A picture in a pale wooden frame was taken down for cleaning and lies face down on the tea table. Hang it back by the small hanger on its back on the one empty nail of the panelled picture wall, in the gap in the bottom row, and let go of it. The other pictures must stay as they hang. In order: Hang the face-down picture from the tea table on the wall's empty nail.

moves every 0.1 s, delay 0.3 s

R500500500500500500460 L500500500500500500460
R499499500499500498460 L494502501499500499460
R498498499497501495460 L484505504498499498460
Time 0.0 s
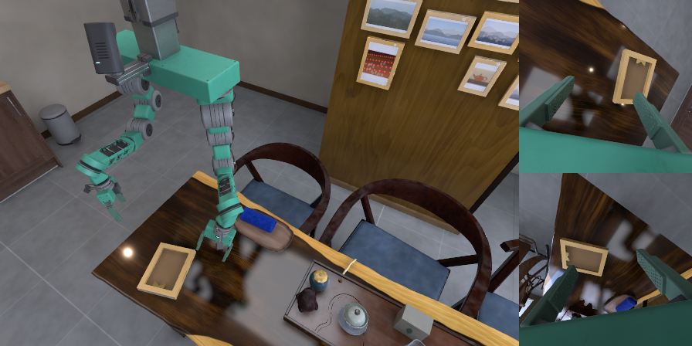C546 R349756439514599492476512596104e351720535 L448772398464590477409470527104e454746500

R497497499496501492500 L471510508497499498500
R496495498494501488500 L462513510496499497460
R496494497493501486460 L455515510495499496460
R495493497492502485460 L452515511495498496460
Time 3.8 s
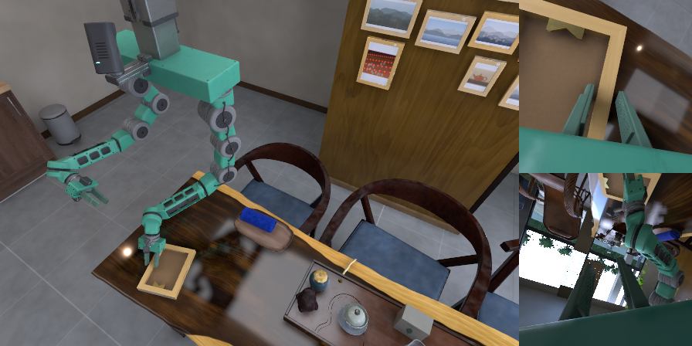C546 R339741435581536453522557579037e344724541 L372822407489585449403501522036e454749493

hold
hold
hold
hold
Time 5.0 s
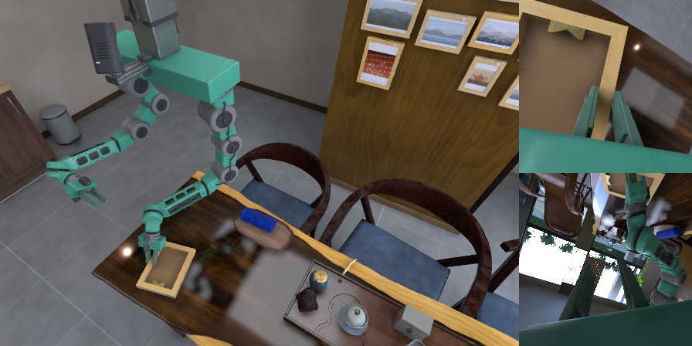C546 R338738433582531451525557578037e343724539 L372814408484585450403496525024e458748496

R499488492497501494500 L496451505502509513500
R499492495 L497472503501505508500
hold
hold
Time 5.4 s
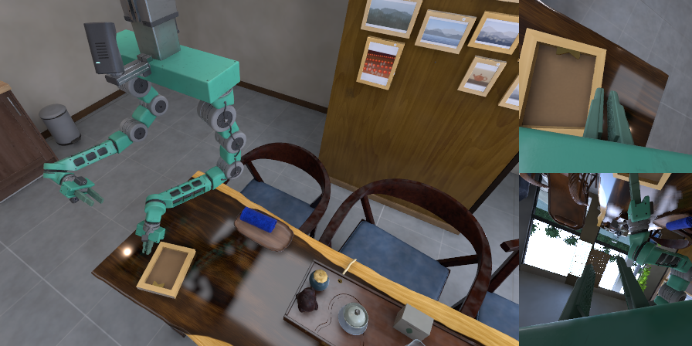C546 R338733430584521449531558575037e341724537 L371793410466582455408481534000e464747501

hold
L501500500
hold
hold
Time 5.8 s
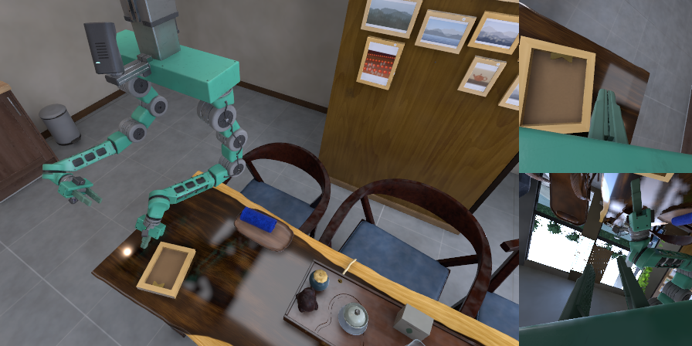C546 R338731429584519449532558574037e341723537 L370789411461581456410477537000e464746502

L500510500500498497537
L501521500499496494500
L502532500498495491500
L503538501498493490500
L503538501499493490500
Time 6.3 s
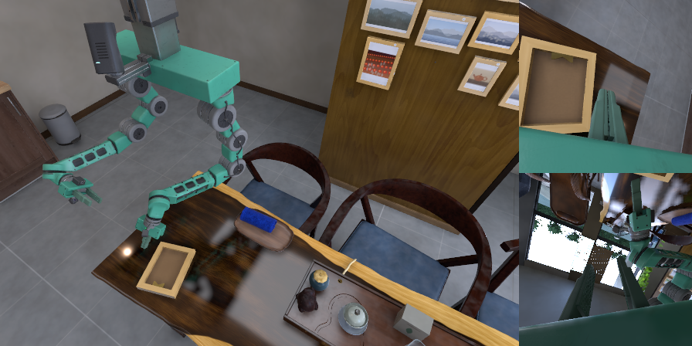C546 R338731429584519449532558574037e341724537 L371791410465582455409480535000e464747501

L503532501499494491500
L502525500499496492500
L502519501499497494500
L501510500
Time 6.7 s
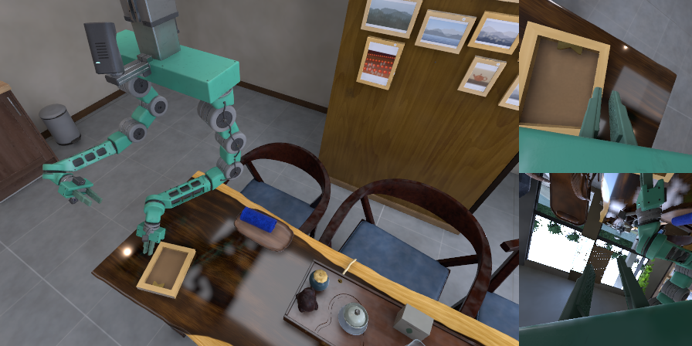C546 R338731429584519449532558574037e341724537 L372807411482585451404494526027e460748497

L501503500500499499500
L500500500
hold
hold
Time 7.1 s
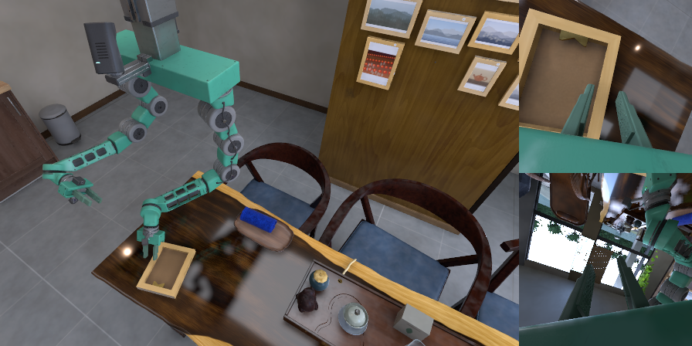C546 R338731429584519449532558574037e341723537 L372813411488586450403500523037e458748495

L499505499
L499511497
L499516496
L499517495
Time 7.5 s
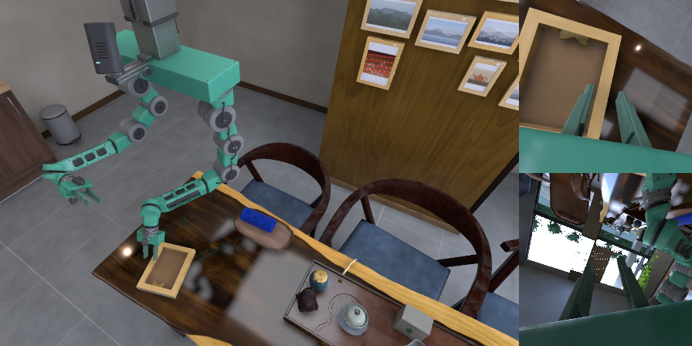C546 R338731429584519449532558574037e341723537 L372813411488586450403500523037e457748495

L499516496
L499513497
L499509498
L500508499
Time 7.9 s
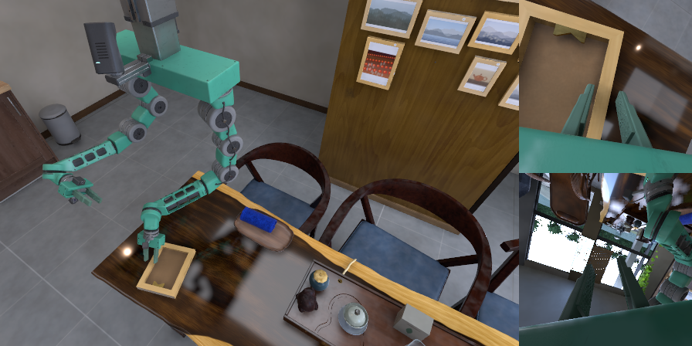C546 R338731429584519449532558574037e341724537 L372819409488586450403500523037e455748494

L500504499
L500504499500500500463
hold
hold
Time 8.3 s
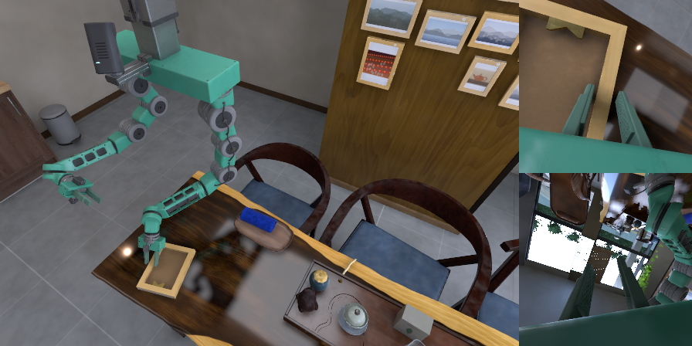C546 R338731429584519449532558574037e341723537 L371822408488586450403500523036e455748493

hold
hold
hold
hold
hold
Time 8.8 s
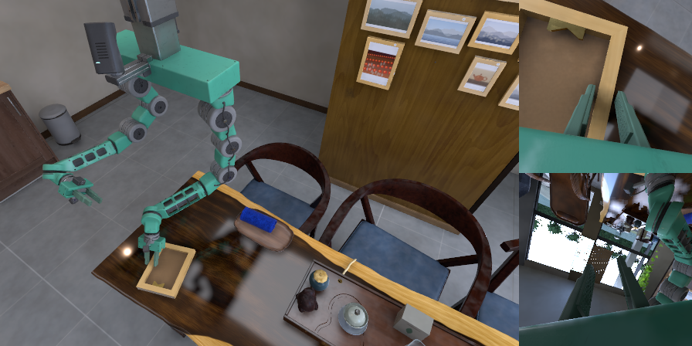C546 R338731429584519449532558574037e341724537 L372822408489585449403501523026e454748493

L500502501
hold
hold
hold
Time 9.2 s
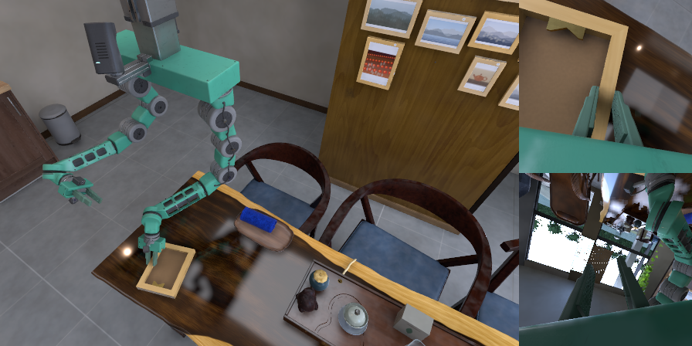C546 R338731429584519449532558574037e341724537 L372823408489585449403501523022e454748493

R500498499499500499500 L500493502500501501500
R499495497499500498500 L500483503501502503500
R499492495499500496500 L499470502501502504500
R499490493498501496500 L499461501500503504500
R498489493497501495500 L497452503500505507500
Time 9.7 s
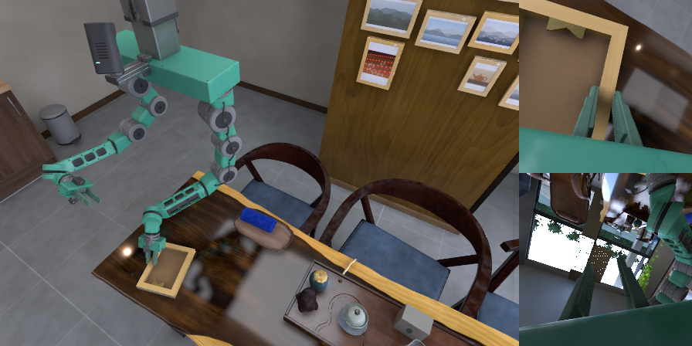C546 R338730428584518449533559574037e341723537 L371820409486586450403498524022e456748494

R498489494497501495500 L498447505501507510500
R498489493497501495500 L498444506502509512500
R498488493497501495500 L496444505502510514500
R498489493498500495500 L495446505502510515500
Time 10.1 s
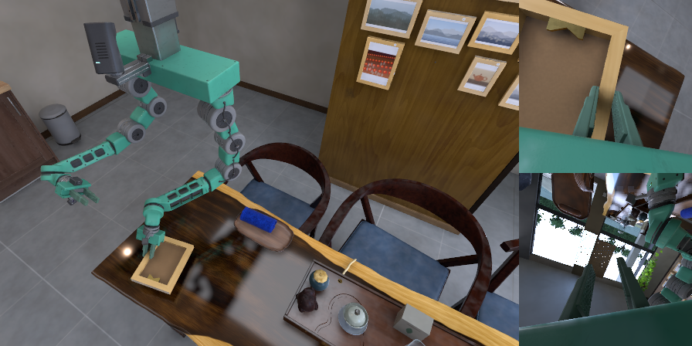C546 R337726426584510447538558572037e340723535 L371802410473584453406487530022e462747499

R498489493498500495500 L496448505502510515500
R498488493497501494500 L497449506501510515500
R498488493497501494500 L497448506501510515500
R499488493497501495500 L497449506502510515500
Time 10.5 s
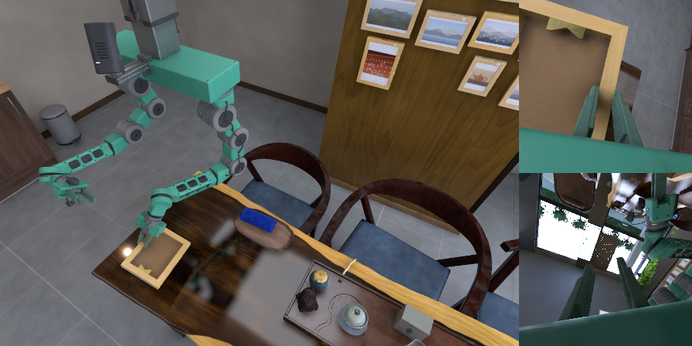C546 R336722423585502447542558570037e338723533 L369780413450577461416467543022e466745505

R499488492497501495500 L496449505502510515500
R498489492498501495500 L497449506502510515500
R499489492498500495500 L498449507502510515500
R499488492497500495500 L498449507502510515500
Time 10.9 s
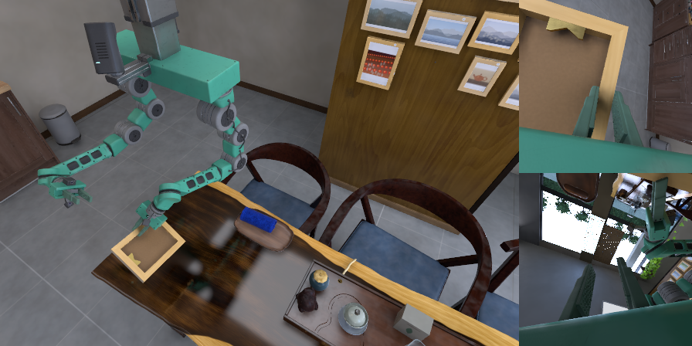C546 R336716420584493446548557567037e338723531 L368759415429564472432448553022e465744508

R500488492497501495500 L498448506502510516500
R501487491497501494500 L498447506502510516500
R502487490498501494500 L499447507502510516500
R503487489497501495500 L499446507502510516500
